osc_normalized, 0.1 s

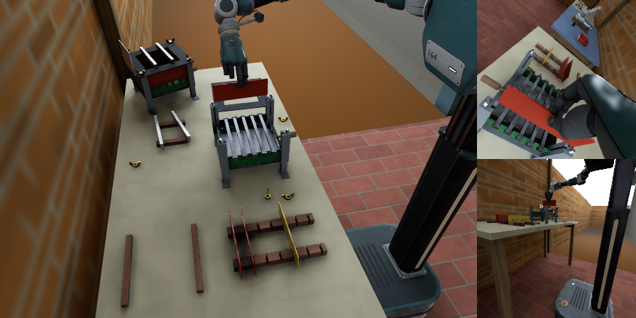R 535 -290 1039, -1 12 -99, -1 99 12, 0, tips 15 42 124, 23 53 125, 7 53 125, -10 43 56, -22 42 51. Base. Camera 686 648 1594, -10 -72 -68, -98 18 -4

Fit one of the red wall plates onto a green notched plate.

[-0.007, -0.007, -0.021, 0.000, 0.000, 0.000, 1.00, 0.000, 0.000, 0.000, 0.000, 0.000, 0.000, 0.000, 0.000, 0.000, 0.000, 0.000, 0.000, 0.000, 0.000, 0.000, 0.000, 0.000, 0.000]
